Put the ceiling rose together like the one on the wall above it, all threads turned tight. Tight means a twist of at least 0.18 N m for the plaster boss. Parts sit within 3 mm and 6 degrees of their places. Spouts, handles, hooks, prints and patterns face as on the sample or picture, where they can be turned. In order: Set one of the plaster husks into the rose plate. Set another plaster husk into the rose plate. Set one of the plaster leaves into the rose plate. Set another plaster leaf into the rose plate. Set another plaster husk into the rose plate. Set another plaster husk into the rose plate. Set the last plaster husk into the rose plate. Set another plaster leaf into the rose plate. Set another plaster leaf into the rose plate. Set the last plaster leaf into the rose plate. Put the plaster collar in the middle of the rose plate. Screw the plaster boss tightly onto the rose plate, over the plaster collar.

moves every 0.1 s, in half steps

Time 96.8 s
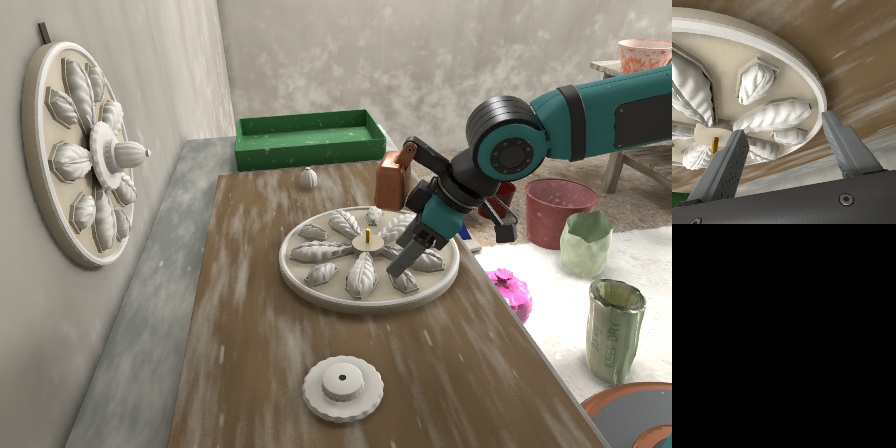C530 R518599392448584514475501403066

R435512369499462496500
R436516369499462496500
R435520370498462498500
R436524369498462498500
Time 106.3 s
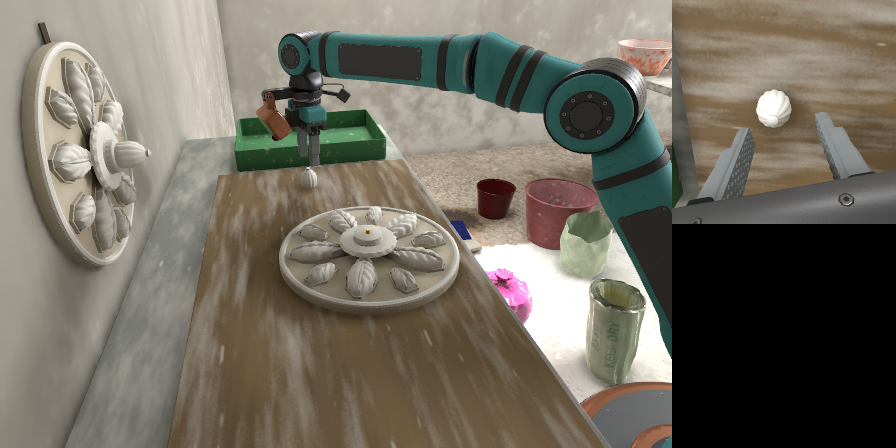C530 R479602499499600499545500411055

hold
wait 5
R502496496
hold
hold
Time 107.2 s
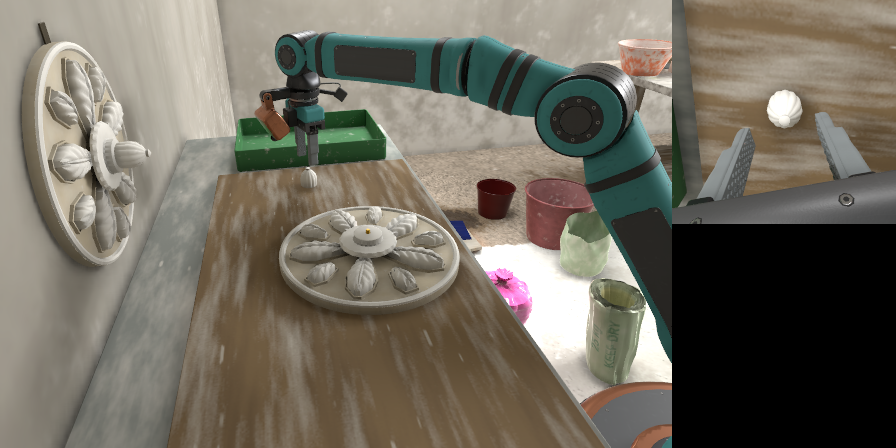C530 R479602501500600500546500411055

R502508496
R502522496501500498500
R500540496
R500552496
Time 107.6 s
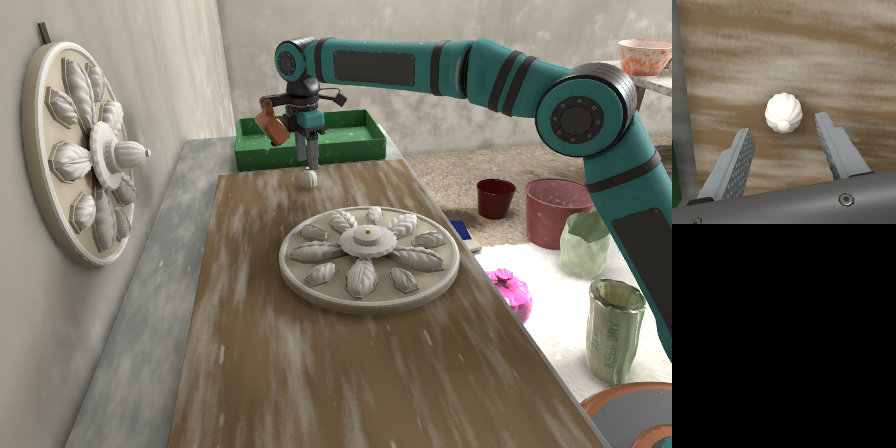C530 R479606501500600500546500411055

R500556496
R502554496
R502540496
R504528497
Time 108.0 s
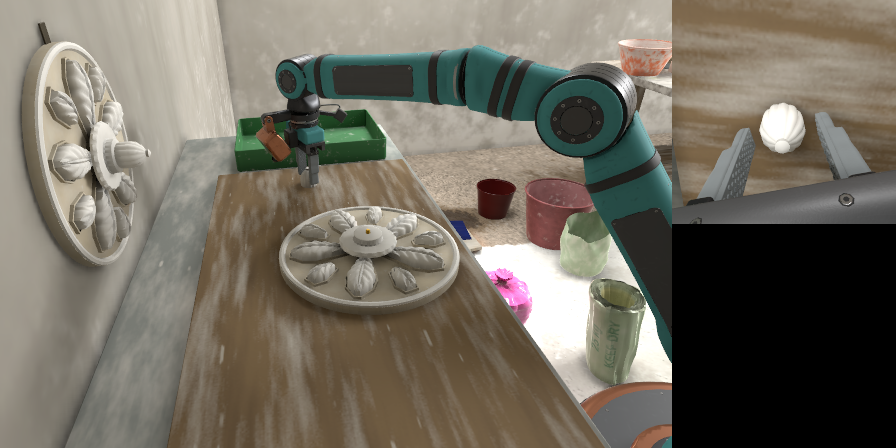C530 R479614500500600500546500411055

R503514499
hold
R501500498
R501498498500500500460
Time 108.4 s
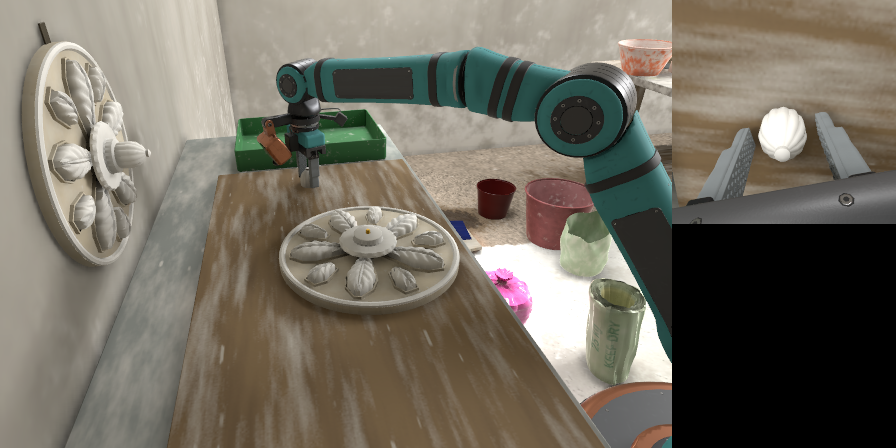C530 R479616500500600500546500411055

R502496496500500500460
R501496498500500500460
R501496498500500500490
R501496498500500500490
R503496499500500500490
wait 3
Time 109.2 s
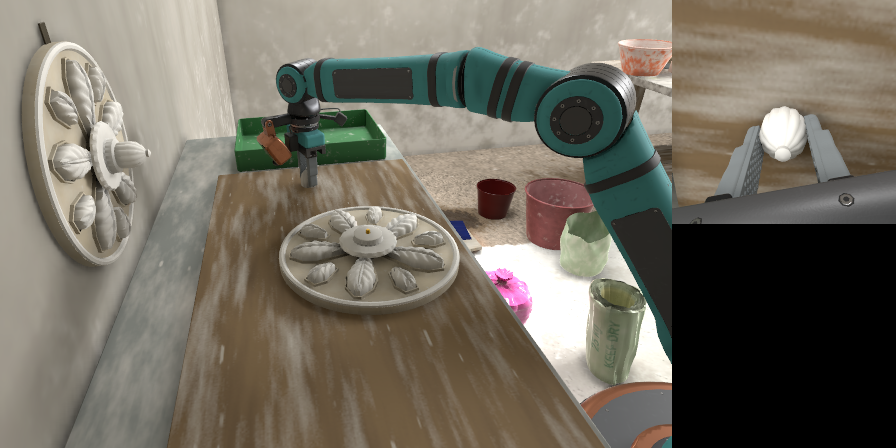C530 R479616501501600500546500411037

hold
R505484491500496500500
R507470481500492500500
R518456457500482500500
R529448434500472500500
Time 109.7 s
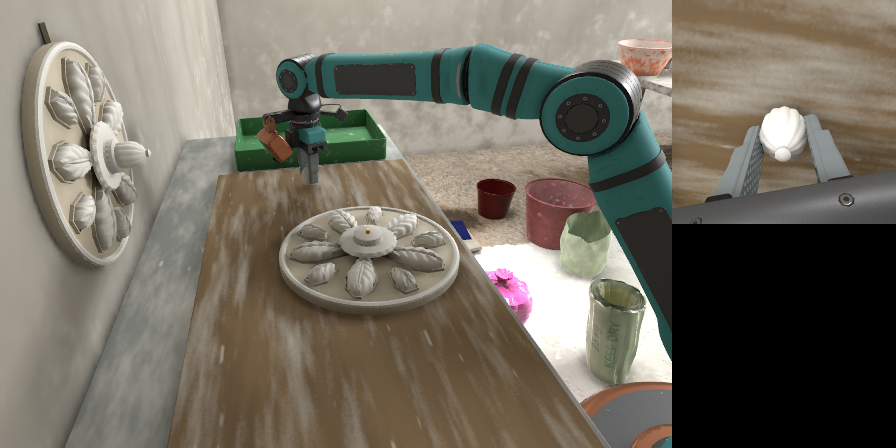C530 R479613499501600500549500413037

R539448412500462500500
R544450398500456500500
R546456391500452500500
R545462388500450500500
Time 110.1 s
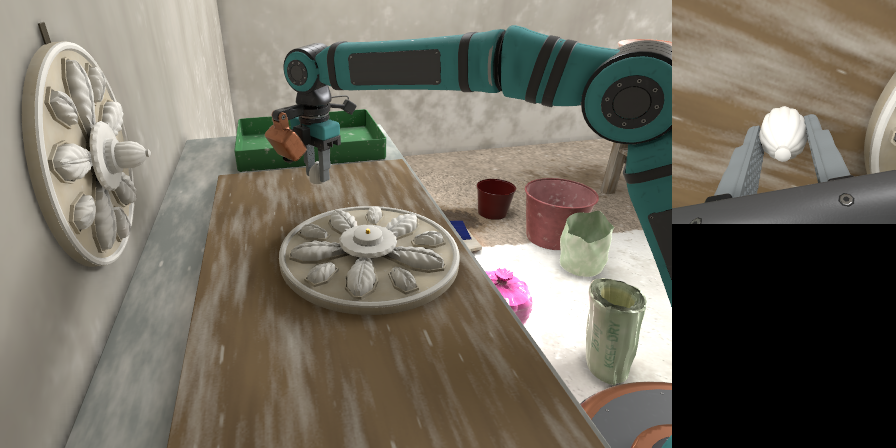C530 R486605482501600501569500428037

R546466388500450500500
R547470388500450500500
R548472386500450500500
R548474387500450500500
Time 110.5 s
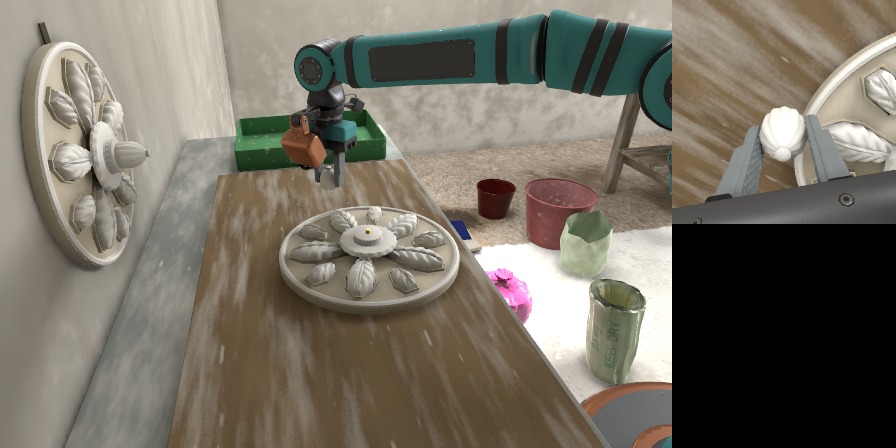C530 R493601465500600501586500449037

R548476386498450501500
R548478387498450501500
R547480388498450501500
R547482388500450500500
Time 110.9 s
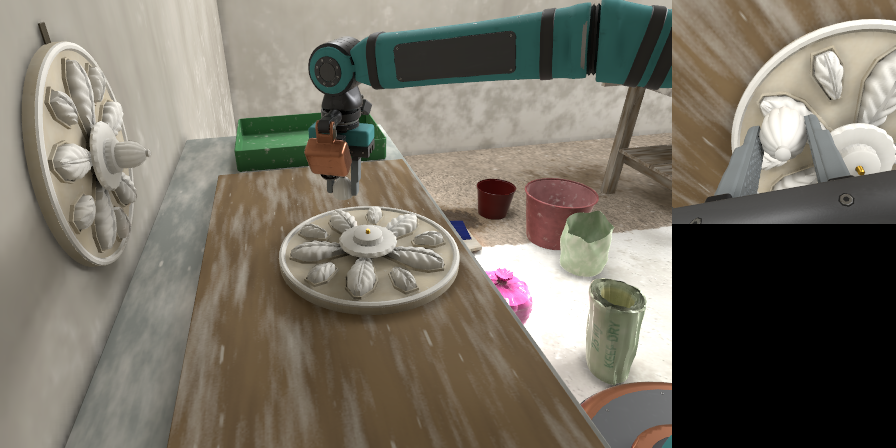C530 R499599450500600501596500471037

R547486387500450500500
R548488388500452500500
R545494393500454500500
R541498406500458500500
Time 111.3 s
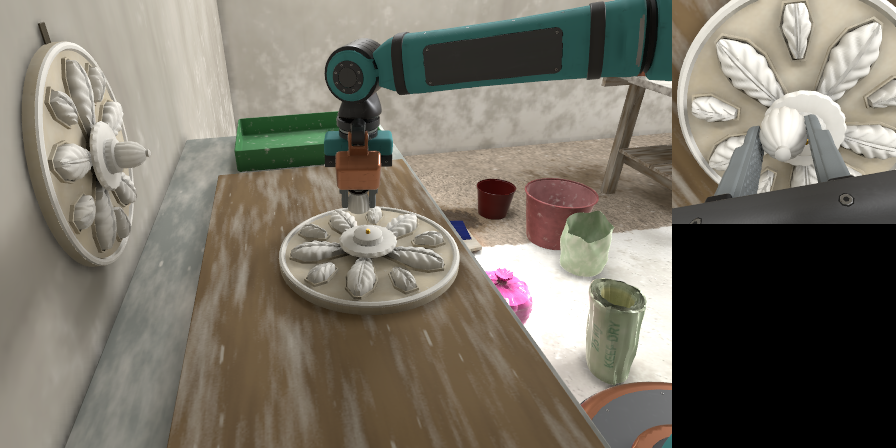C530 R506597433499600501600501496037

R529510429500468500500
R519520454
hold
hold
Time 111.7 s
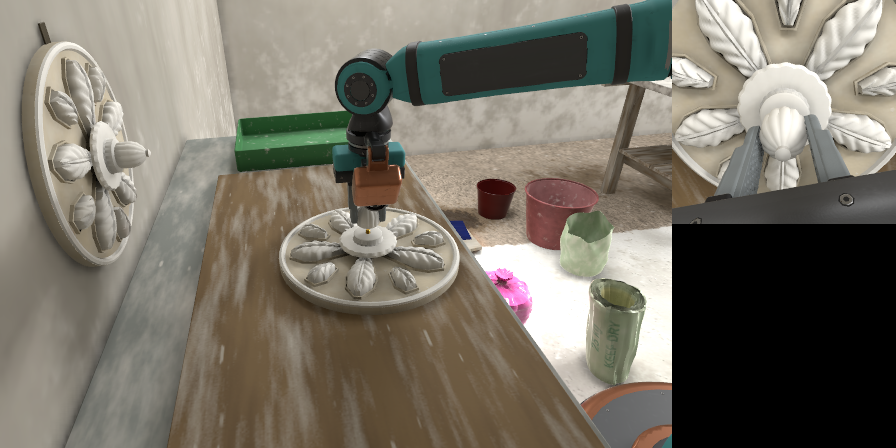C530 R510600424499600501599501510037

R502502496
hold
R502498498
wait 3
R502502500500498500500
R502504500
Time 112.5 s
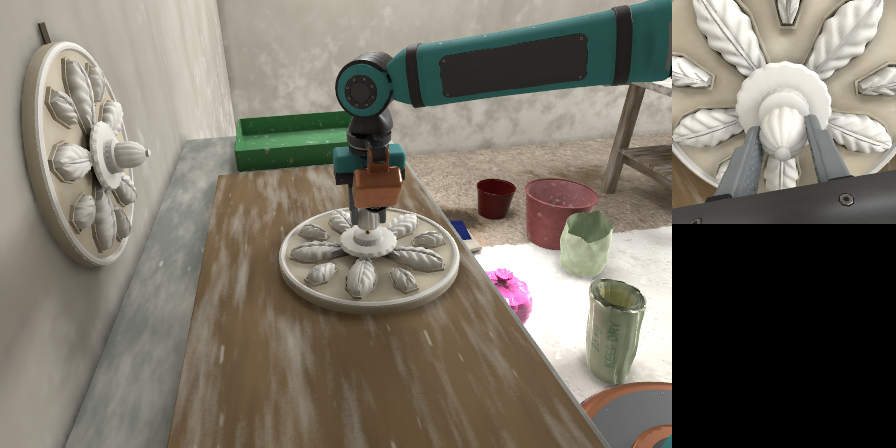C530 R510600424499600501599501510037

R502508500498498498500
R502510498
R502510498
R502508498500500500500
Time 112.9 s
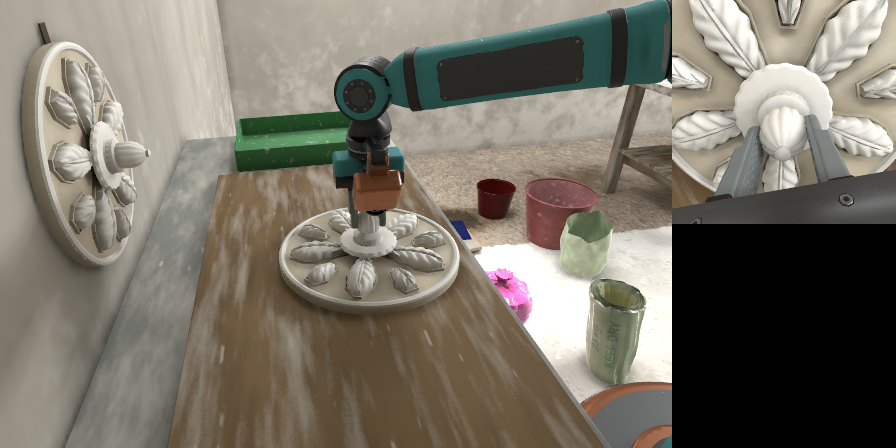C530 R510602424500600500599500511037

R502506498
hold
hold
R502500498
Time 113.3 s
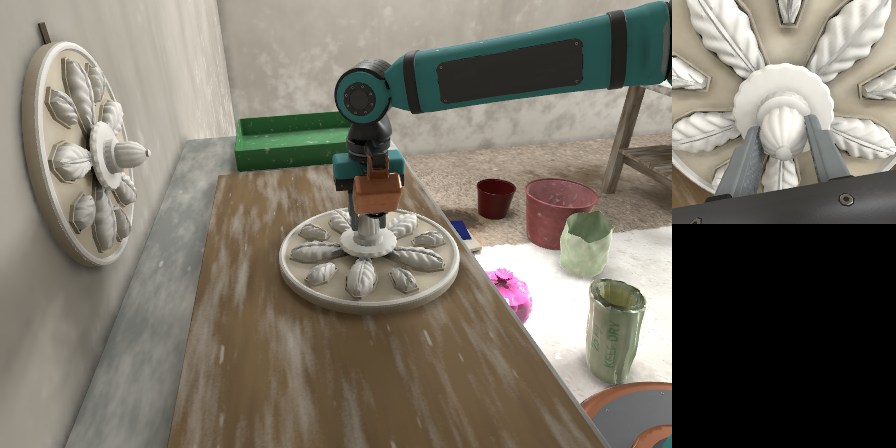C530 R510603424500600500599500511037

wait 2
R502500498500526500500
R502500498500558500500
R502500498500596500500
R502500500500624500500
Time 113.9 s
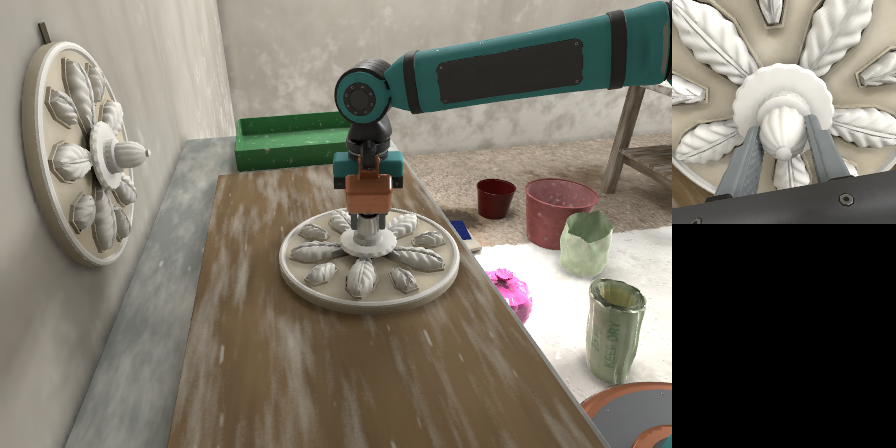C530 R510603424500600500600500496037

R502500500500642500500
R502500499500652500500
R502500499500654500500
R503500500500656500500
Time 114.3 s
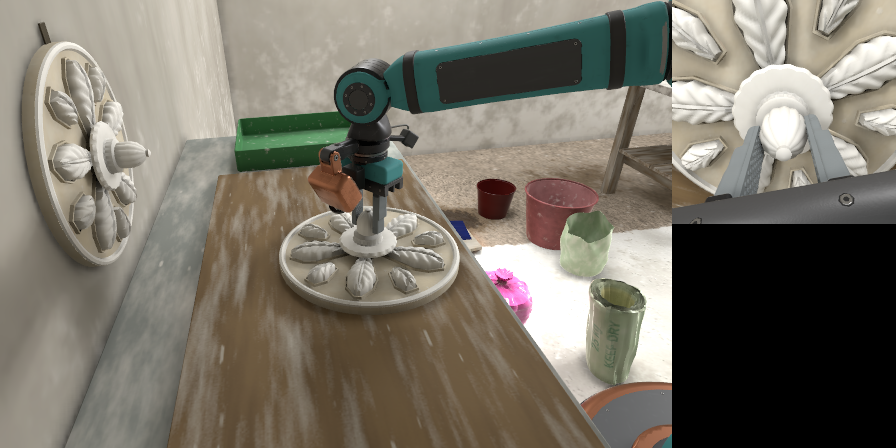C530 R510603424500600500564500423037

R503500500500656500500
R503500499500656500500
R504500499500656500500
R504500500500654500500
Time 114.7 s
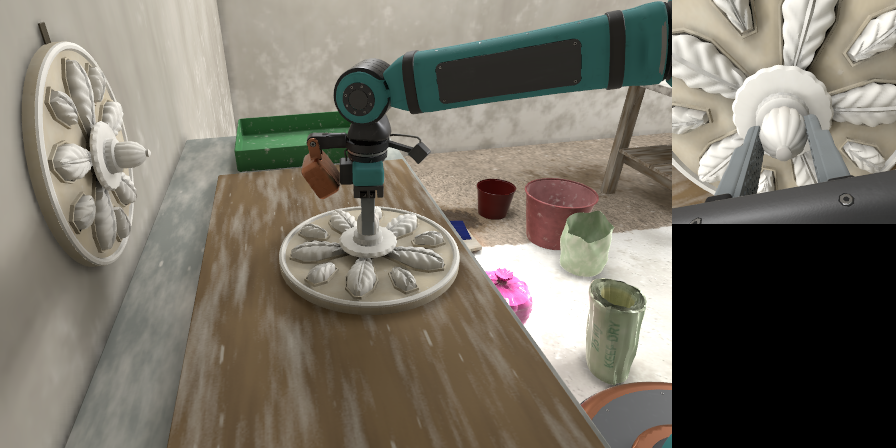C530 R510603424500600500488500401037

R504500500500654500500
R504500499500654500500
R504500500500656500500
R504500499500656500500
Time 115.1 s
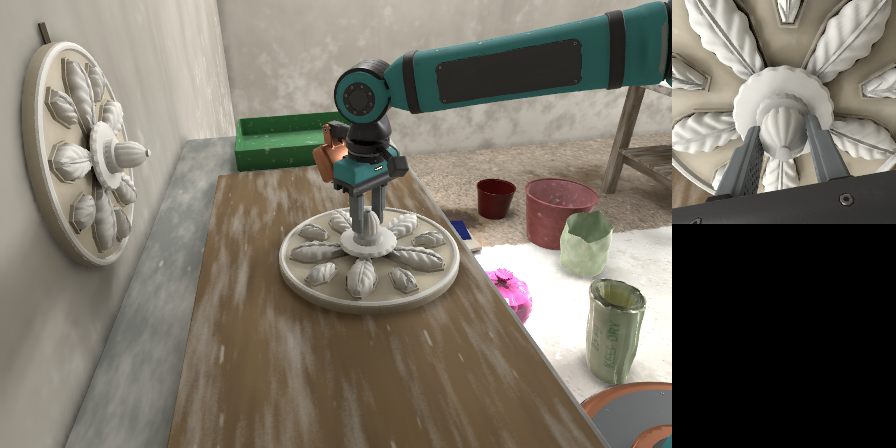C530 R510603425500600500419500441037

R504500498500656500500
R505500498500656500500
R505500497500656500500
R504500496500656500500
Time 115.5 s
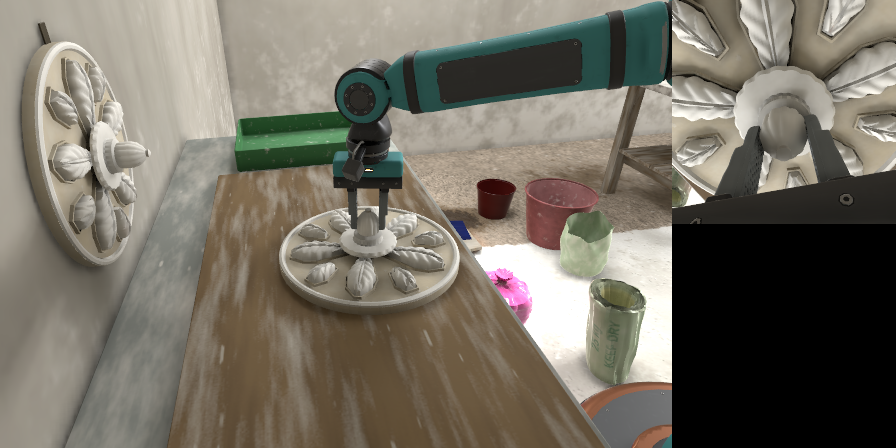C530 R510603425500600500402500519037

R504500497500656500500
R503500497500654500500
R503500498500654500500
R503500497500652500500
